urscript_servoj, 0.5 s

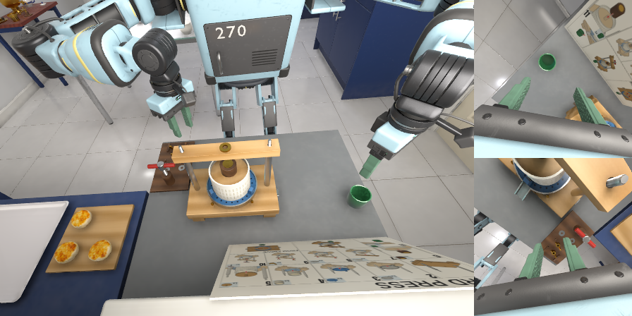R joints 98 53 -81 130 -98 94 22, 374 -212 941, 0 0 -100, 80 -60 0, 37. L joints 110 42 -95 89 -91 84 -101, 549 249 932, 0 0 -100, 53 -85 0, 78. Torso joints 446. Base. Camera 829 -61 1340, -63 -2 -77, 7 99 -8
servoj([1.7113, 0.9289, -1.4098, 2.2630, -1.7038, 1.6395, 0.3912]) # right
rq_move(170) # right
servoj([1.9244, 0.7301, -1.6524, 1.5450, -1.5855, 1.4678, -1.7701]) # left
rq_move(75) # left
set_torso([0.446])
set_base([0.000, 0.000, 0.0000])

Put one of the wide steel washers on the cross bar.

servoj([1.4514, 1.1932, -1.4849, 2.2553, -1.9509, 1.3984, 0.5938]) # right
servoj([1.9248, 0.7294, -1.6525, 1.5441, -1.5854, 1.4683, -1.7704]) # left
set_base([0.000, 0.000, -0.0003])
